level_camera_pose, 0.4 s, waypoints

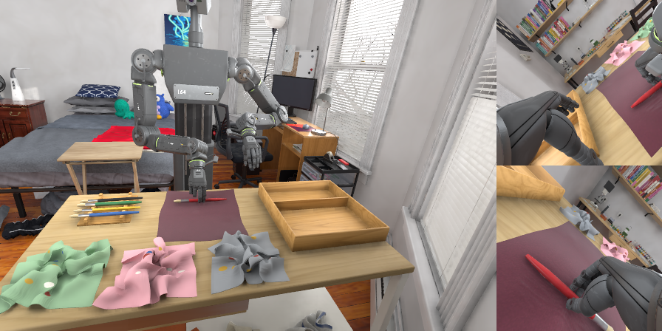R -140 484 834, 1 100 -3, 25 -3 -97, 9, tips 13 22 105, 21 44 106, 5 44 106, -8 35 51, -18 34 47. L 32 371 952, 7 97 -25, -24 26 94, 81, tips 13 10 103, 18 -89 104, 3 -90 105, -11 -90 102, -24 -88 86. Base. Camera 499, 3 37 93, 100 -8 0
R465621459501600497525497403009t500500500i500500500m500500500r500500500l500500500 L508593488507597475476526594081t500500500i500500500m500500500r500500500l500500500 B500500500

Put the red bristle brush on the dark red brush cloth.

R465621458501600497525497403009t500499500i500501500m500501500
